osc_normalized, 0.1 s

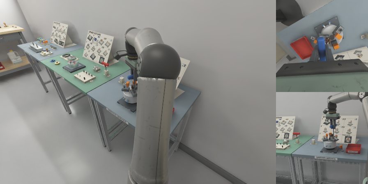R 412 -381 220, 0 0 -100, 94 -34 0, 17. Camera -11 84 607, 51 -60 -61, -76 -65 0

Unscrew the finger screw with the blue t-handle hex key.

[0.002, -0.001, 0.002, -0.005, -0.002, 0.328, 0.86]
